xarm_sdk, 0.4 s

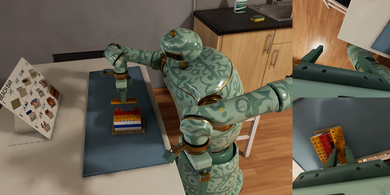R 441 -128 133, 0 -1 -100, -25 -97 1, 25. L 352 433 194, 0 0 -100, 0 -100 0, 110. Base. Camera 590 838 792, -22 -80 -56, -95 29 -5
right.set_servo_cartesian([441.0, -128.5, 133.5, 179.7, -0.1, -14.3])
right.set_gripper_position(189)
left.set_servo_cartesian([351.7, 433.1, 193.9, -180.0, 0.1, 0.0])
left.set_gripper_position(850)
base.move(0.0, 0.0, 0.0)

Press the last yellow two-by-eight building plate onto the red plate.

right.set_servo_cartesian([432.1, -107.2, 110.8, 179.9, 0.6, -16.3])
right.set_gripper_position(0)
left.set_servo_cartesian([351.8, 432.8, 193.9, -180.0, 0.0, 0.0])
base.move(0.0, -0.1, 0.0)
